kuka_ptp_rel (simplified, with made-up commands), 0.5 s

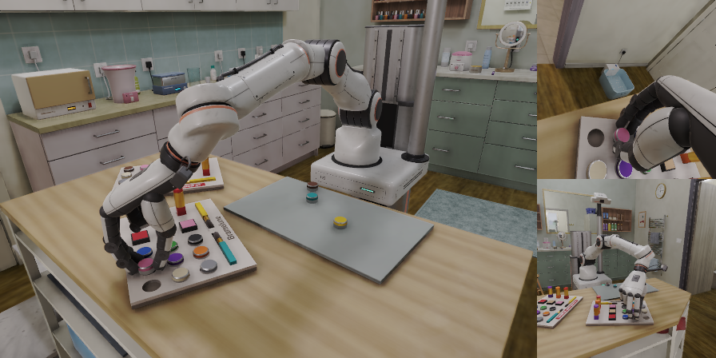R joints -8 55 45 -58 77 51, 872 9 39, 0 -1 -100, 59 -80 0, 21, tips 22 45 176, 34 88 178, 9 88 178, -14 61 79, -31 60 72. Torso joints 423. Base. Camera 1120 524 421, -69 -60 -40, -65 76 -3

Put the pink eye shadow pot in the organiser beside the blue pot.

PTP_REL {A1 -0.05, A2 0.12, A3 -0.02, A4 -0.01, A5 -0.05, A6 0.12}
GRIP(27.2)
SET_thumb({thumb_x -1.6, thumb_y -14.2, thumb_z 2.6})
SET_index({index_x 1.6, index_y 10.4, index_z 1.9})
SET_middle({middle_x 0.1, middle_y 8.3, middle_z 1.9})
